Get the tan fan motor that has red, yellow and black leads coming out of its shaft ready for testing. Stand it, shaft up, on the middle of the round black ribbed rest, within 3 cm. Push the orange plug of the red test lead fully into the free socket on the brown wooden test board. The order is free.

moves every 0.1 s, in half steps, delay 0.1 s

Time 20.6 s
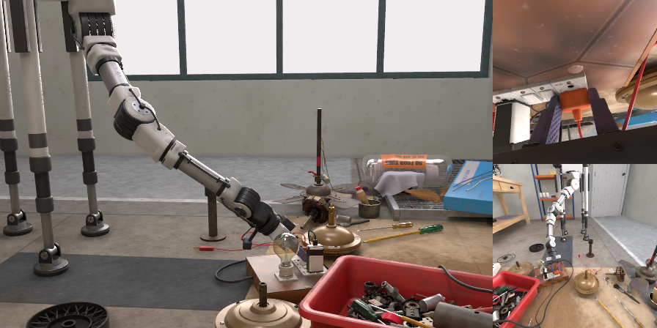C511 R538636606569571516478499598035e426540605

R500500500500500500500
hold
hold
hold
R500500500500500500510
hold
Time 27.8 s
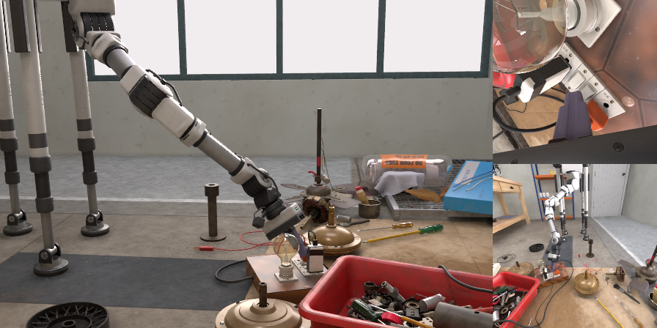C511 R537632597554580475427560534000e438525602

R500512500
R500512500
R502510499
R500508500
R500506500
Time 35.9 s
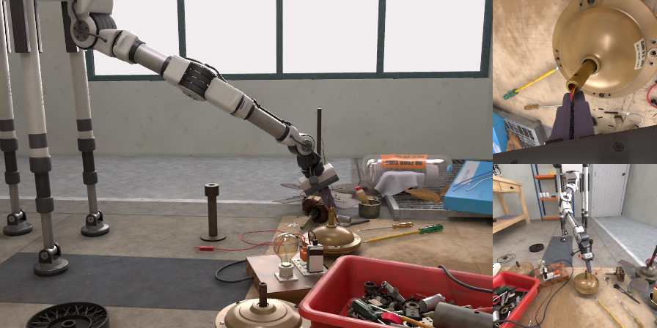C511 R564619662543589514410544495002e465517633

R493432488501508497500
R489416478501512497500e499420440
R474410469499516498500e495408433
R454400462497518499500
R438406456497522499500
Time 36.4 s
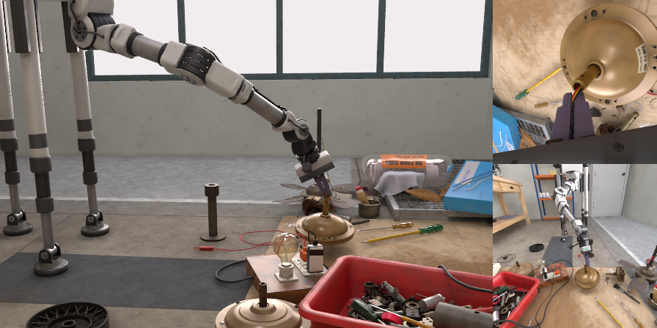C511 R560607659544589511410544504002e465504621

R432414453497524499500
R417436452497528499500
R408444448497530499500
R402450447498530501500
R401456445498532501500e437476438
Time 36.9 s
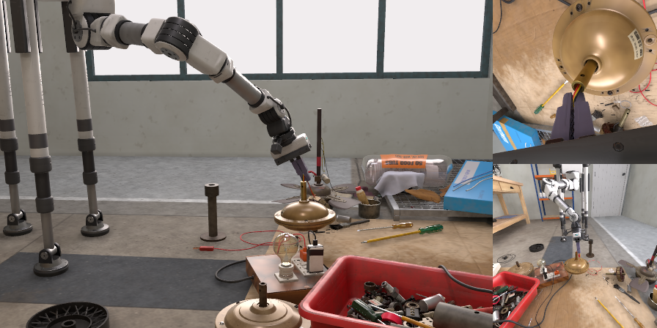C511 R541592647545589500413544523002e454488602

R402460442497534499500e430468439
R401464441497534499500e429472445
R401468436497534499500e427474448
R399472437497536499500e425484454
R399474437497538499500e423486458
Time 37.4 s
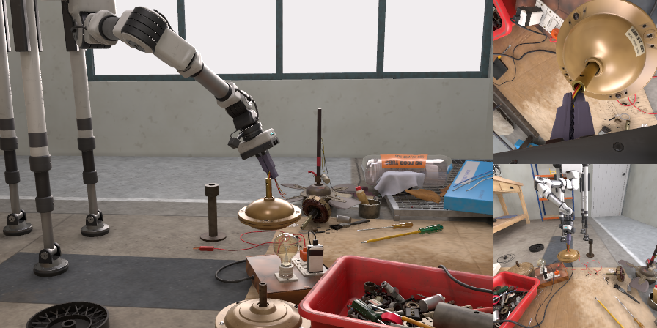C511 R516586632543589487424544547002e436483586

R399472437498538501500e421484462
R399474437498538501500e418484465
R398478436497538502500e418486468
R400480435497538502500e416486474
R400482432497538502500e412484478
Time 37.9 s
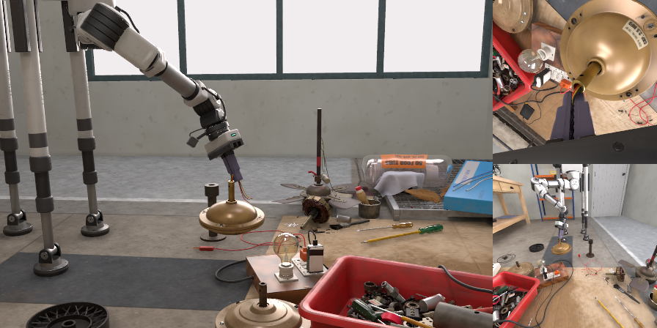C511 R491584616537589474443543570002e415482577

R402482431497540499500e414484485
R400486432498540501500e414482489
R402486431497538502500
R403488432497538502500
R403490432499538503500
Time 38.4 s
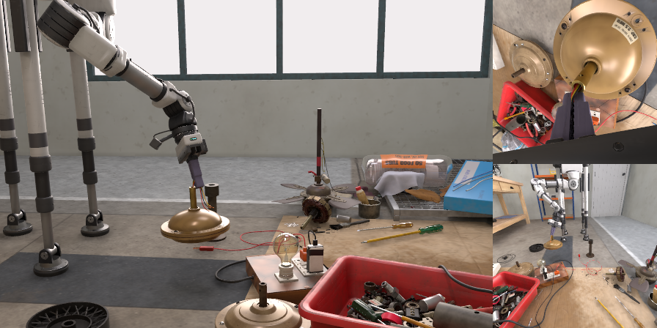C511 R466584597526589463470544585002e392480572

R405490431498538501500
R405490429498536501500e420472511
R405494429498536501500e427470514
R407494428499534503500
R408496429498534504500
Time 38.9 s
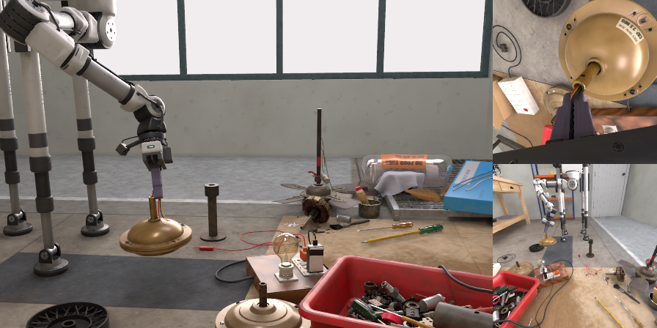C511 R442586579512589457500544590002e370477574

R410498428498534504500e415508526
R411502430499532503500e417514529
R413504429499530503500e434500526
R417504429498528501500e462486518
R423506430498528501500e478478511
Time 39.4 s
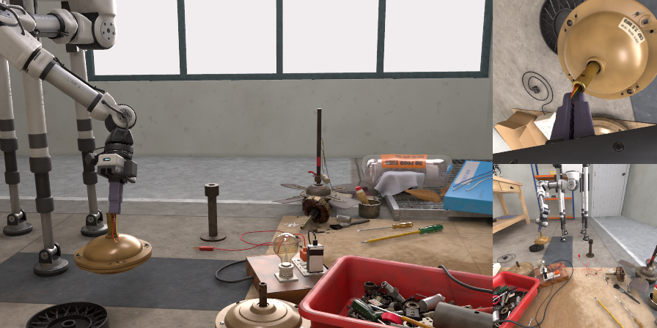C511 R420590559498589455525544586002e351479580

R428510431498526501500e495474503
R437516438499522503500e500486500
R444520445499518503500
R454522458499516503500
R463522466499512503500e502524496
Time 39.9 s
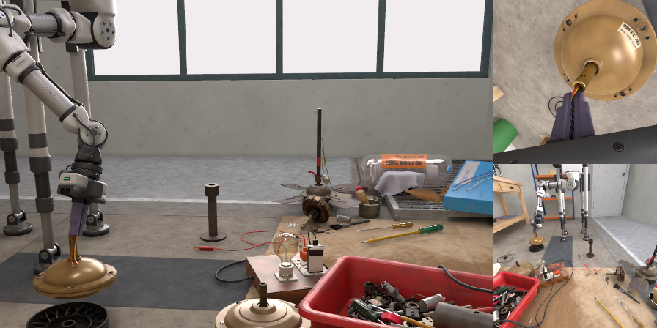C511 R402598542489589456542544579002e347479582

R476520475499510503500
R485520483500506500500e511524496
R489518490500504500500e510522497
R494516494e508522498
R496514498499502503500
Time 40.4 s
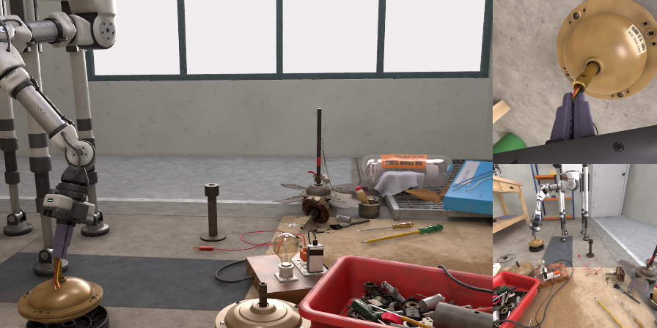C511 R396608535486589457549544575002e348487582

R498512501
R499508503
R501504502
R500504504
R499508505
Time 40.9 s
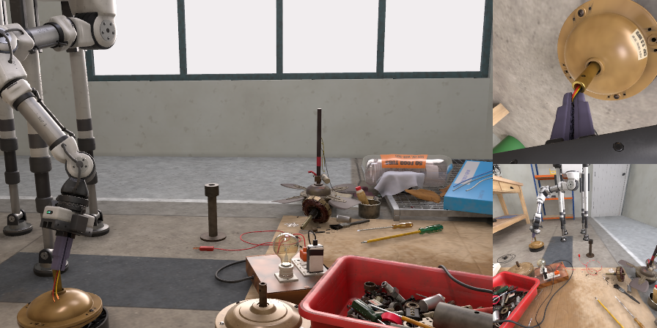C511 R395614534485589457549545575002e349493582

R496510509
R495512510
hold
R494512513
hold
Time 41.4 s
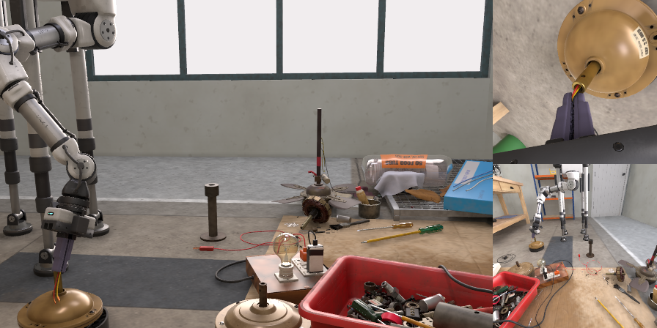C511 R396614533485588456549546574002e349494582

hold
R502486503500500500500
hold
R501490502
hold
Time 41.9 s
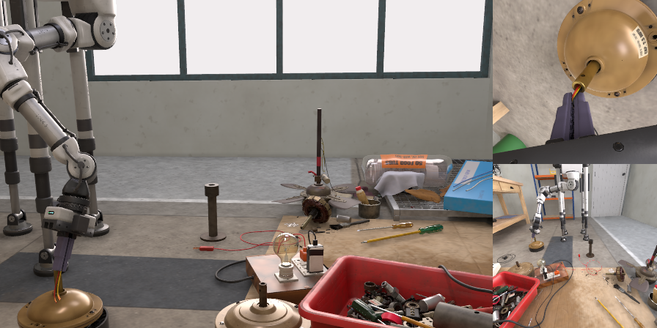C511 R396614533485588456549546574002e349493582

hold
R502486503
hold
hold
R501486502
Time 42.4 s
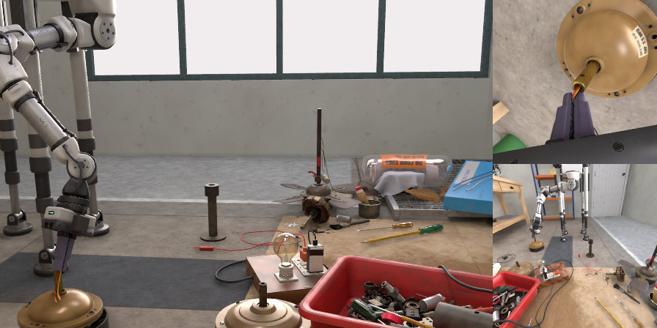C511 R396614533485588456549545574002e349493582

hold
R501484502
hold
hold
R499498498500500500540
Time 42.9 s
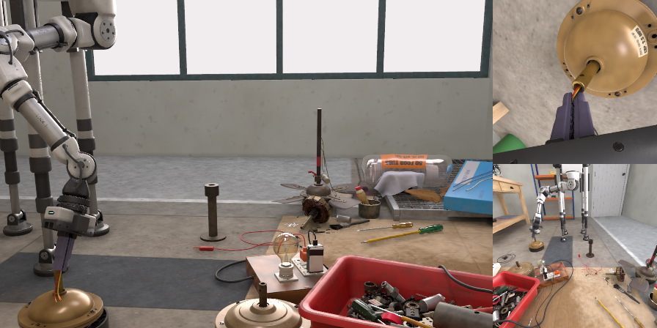C511 R396614534485588456549545574002e349493582

R499498498500500500540
R498496501501500502540
R498496504499500503540
R500498507501500502540
R498506513503500501531
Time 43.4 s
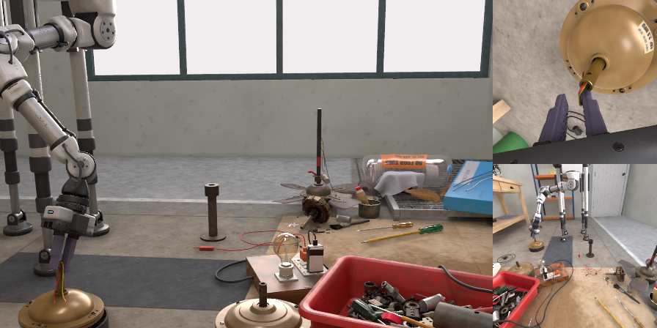C511 R397613532486588454549547574026e349493582

hold
hold
hold
hold
R498502501
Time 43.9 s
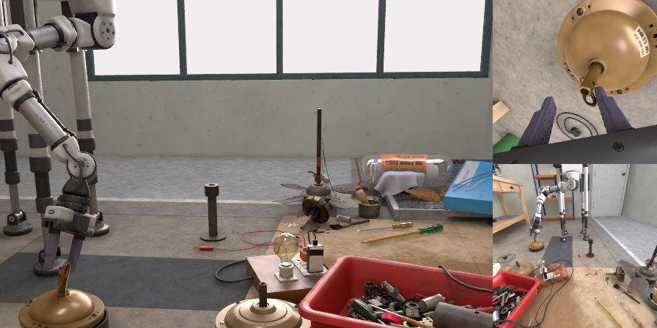C511 R396613533485588456549545574051e349493582

R499496510503502501500
R497486523503502501529e502478496
R501462532503500501500e500456496
R507432531
R509414527
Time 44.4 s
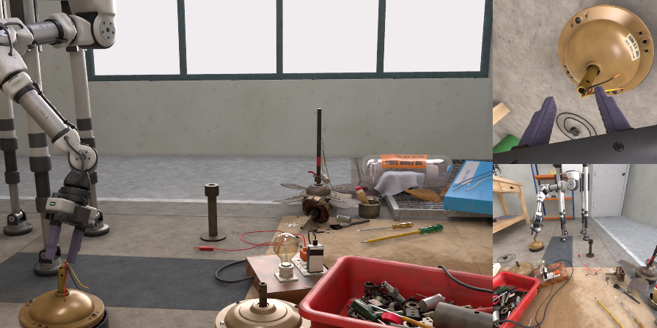C511 R396608538485589457549545575057e348488582

R510410524e504406500
R508418521e521402496
R508428516e515418502
R503454512
R500480504
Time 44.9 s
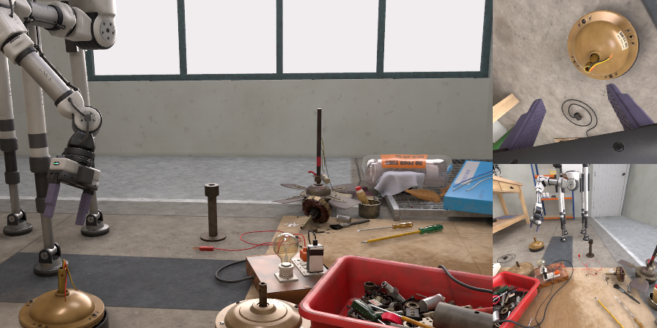C511 R398587543485589457549544575080e349467582

hold
hold
hold
hold
hold
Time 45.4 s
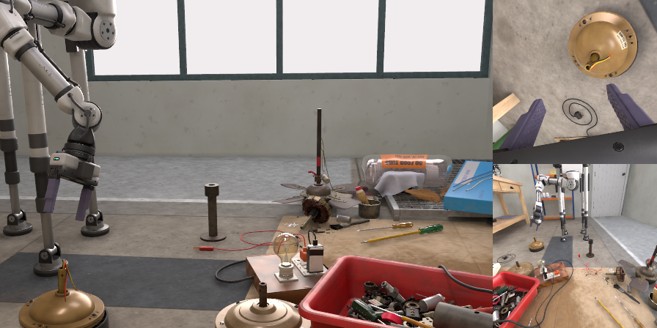C511 R398586543485589457549544575080e349465583

hold
hold
hold
hold
hold
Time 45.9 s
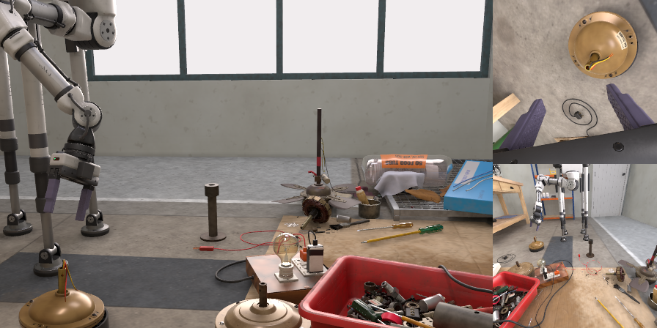C511 R398586543485589457549544575080e349465583

done
